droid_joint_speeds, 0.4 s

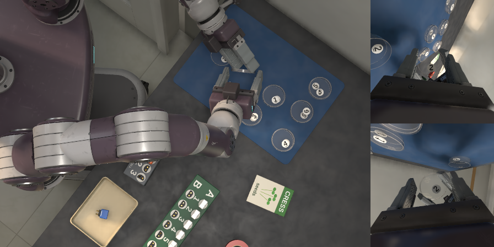R joints -9 39 17 100 -80 -49 8, 508 49 74, 27 79 -55, -95 11 -30, 72. L joints 3 22 36 108 125 50 112, 510 75 81, 62 -59 -52, 47 -25 84, 58. Torso joints 609. Base. Camera 387 -253 1326, -1 14 -99, 100 6 0

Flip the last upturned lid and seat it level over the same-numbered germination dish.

[0.00, 0.00, 0.00, 0.00, 0.00, 0.00, 0.01, 0.42, 0.00, 0.00, 0.00, 0.00, -0.01, 0.00, 0.01, 0.22, 0.000, 0.000, 0.000, 0.000]
